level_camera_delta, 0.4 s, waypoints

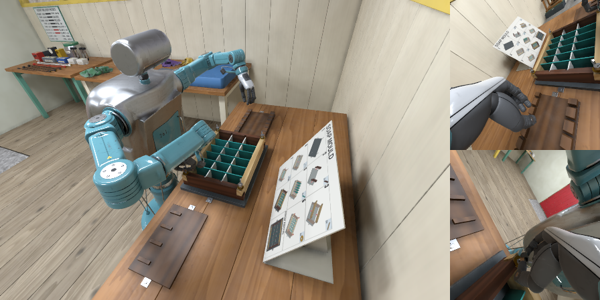R -197 570 593, 4 98 21, -99 1 12, 5, tips 18 32 107, 18 59 108, 6 45 66. L 81 490 1008, 0 100 0, -55 0 84, 18, tips 15 -30 124, 21 -63 126, 4 -63 125. Base. Camera 660, -4 63 78, 100 7 0

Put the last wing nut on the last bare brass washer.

R500504500496504501497t500501500i501496498m500500499 L500500500500500500501t500500500i500499500 B500500500
